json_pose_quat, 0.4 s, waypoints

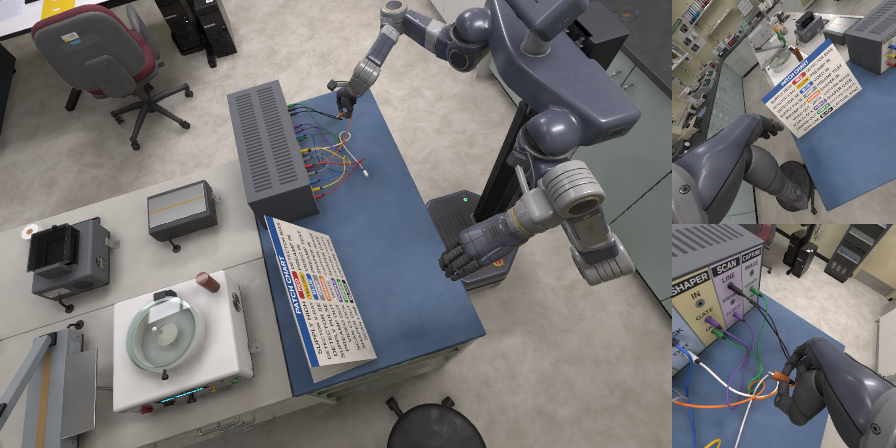R 480 -286 981, 23 23 -95, 16 -97 -20, 0, tips 17 35 106, 19 55 108, 7 45 62, -10 43 56, -22 42 50. L 377 432 1260, 0 0 -100, -100 0 0, 96, tips 15 12 123, 21 -106 124, 4 -106 125, -13 -107 122, -28 -104 102. Base. Camera 635 669 1994, -1 -47 -88, -96 26 -12
{"right": {"position": [0.480, -0.286, 0.981], "rotation": [0.107, -0.984, -0.067, -0.123], "gripper": 0.000, "thumb": [0.017, 0.035, 0.106], "index": [0.019, 0.055, 0.108], "middle": [0.007, 0.045, 0.062], "ring": [-0.010, 0.043, 0.056], "little": [-0.022, 0.042, 0.050]}, "left": {"position": [0.377, 0.432, 1.260], "rotation": [0.001, 0.707, -0.707, 0.000], "gripper": 0.096, "thumb": [0.015, 0.012, 0.123], "index": [0.021, -0.106, 0.124], "middle": [0.004, -0.106, 0.125], "ring": [-0.013, -0.107, 0.122], "little": [-0.028, -0.104, 0.102]}, "base": [0.000, 0.000, 0.000]}

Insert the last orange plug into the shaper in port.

{"right": {"position": [0.567, -0.308, 0.987], "rotation": [0.106, -0.986, 0.007, -0.130], "thumb": [0.020, 0.053, 0.095], "index": [0.023, 0.038, 0.096], "middle": [0.007, 0.044, 0.063], "little": [-0.021, 0.041, 0.051]}}
